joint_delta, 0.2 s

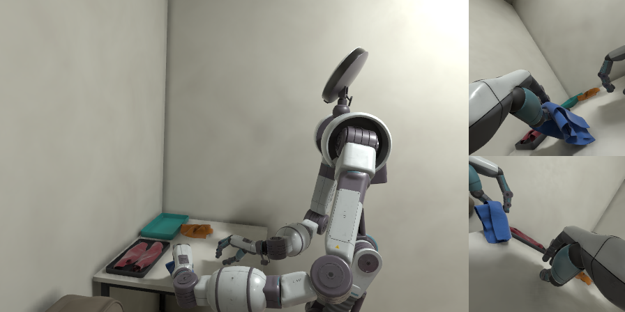R joints 15 14 -63 105 -67 -76 83, 503 78 46, 66 -12 -74, 73 -14 67, 20, tips 21 38 154, 30 78 155, 6 78 154. L joints 19 39 -16 79 142 -57 -104, 639 269 104, 40 -73 -56, -28 48 -83, 0, tips 22 -48 152, 30 -69 154, 6 -69 153. Torso joints 553. Base. Camera 266 1400 704, 16 -98 -14, -98 -17 6

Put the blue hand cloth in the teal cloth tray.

R499500500499500500501499t500500500i500500500m500500500 L500503501528508517509499t502481493i499514495m501504498 B500500500
